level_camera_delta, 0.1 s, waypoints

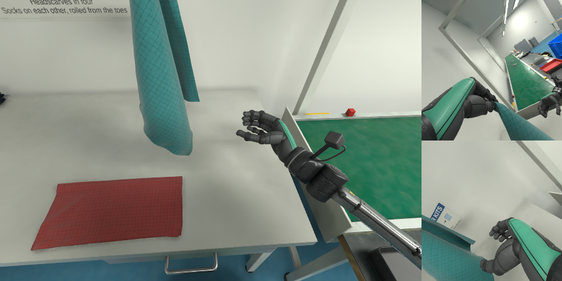R 93 332 367, -94 0 33, 33 1 94, 55, tips 15 12 124, 21 82 125, 4 82 126, -12 82 122, -28 85 110. L -114 -7 442, 51 85 11, -84 52 -16, 0, tips 13 -50 124, 22 -54 127, 2 -47 126, -12 -47 121, -27 -49 110. Base. Head -6 41. Camera 1319, 1 73 68, 100 -1 0

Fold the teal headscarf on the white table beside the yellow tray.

R500500500500500500501t500499500i500500500m500501500r500500500l500500500 L500500500500499500500t506469484i497523490m503509495r500499500l500500500 B500500500 E500501
